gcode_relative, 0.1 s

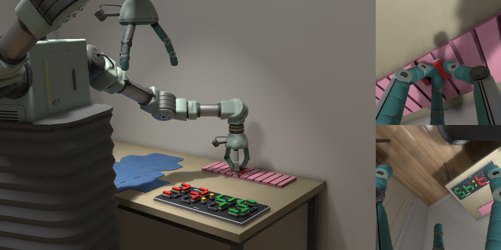R 383 -65 506, 0 0 -100, 0 100 0, 142, tips 0 -82 147, 71 41 147, -71 41 147. L 439 624 29, 0 -1 -100, -94 35 0, 6, tips 0 16 146, 5 -7 144, -6 -7 143. Base. Camera 898 -1109 590, -35 91 -21, 94 35 -3

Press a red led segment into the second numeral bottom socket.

T2 G91 G1 X-0.1 Y-0.1 Z-2.1 A0.0 B0.0 C0.0 S42.2
T2 M100 (thumb) 0.0 -1.1 -1.9
T2 M100 (index) -1.5 0.7 -3.2
T2 M100 (middle) 1.4 0.7 -2.1
